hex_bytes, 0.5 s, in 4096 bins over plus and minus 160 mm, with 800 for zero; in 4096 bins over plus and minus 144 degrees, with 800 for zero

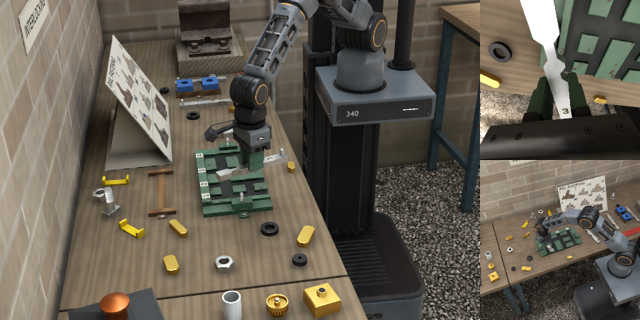R -3 752 1325, 0 100 0, -46 0 89, 24. Base. Camera 874, -2 49 87, 100 4 0

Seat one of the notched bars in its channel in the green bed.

800800800800800800FF029C83C7B6
